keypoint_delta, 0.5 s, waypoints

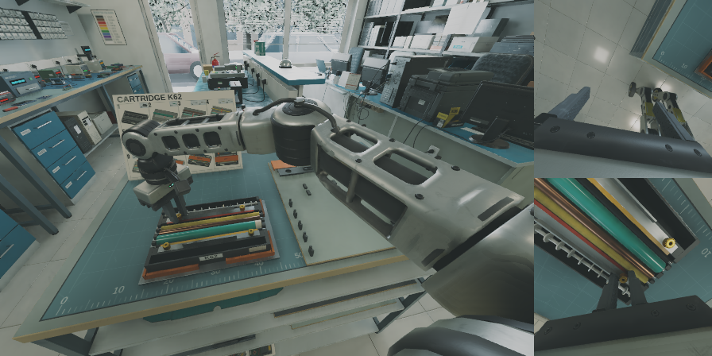R -228 366 332, 0 100 0, -43 0 -90, 19. L -478 208 14, 0 100 0, 91 0 42, 110. Base. Head -25 37. Camera 428, 0 60 80, 100 0 0

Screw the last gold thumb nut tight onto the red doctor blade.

R500500499496499492504499509 L500500500 B500500500
